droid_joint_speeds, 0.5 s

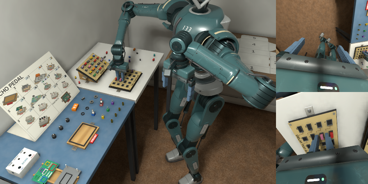R joints 83 53 -113 109 -105 64 10, 399 -239 886, 0 0 -100, 77 -64 0, 21. L joints 125 83 -93 127 -66 112 -105, 292 338 1209, 0 0 -100, 43 -90 0, 110. Torso joints 488. Base. Camera 628 986 1817, -20 -74 -65, -95 30 -4

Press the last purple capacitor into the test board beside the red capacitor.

[0.20, 0.38, 0.06, 0.27, 0.11, 0.19, -0.21, 0.81, 0.00, 0.00, 0.00, 0.00, 0.00, 0.00, 0.00, 0.00, 0.000, 0.000, 0.000, 0.000]
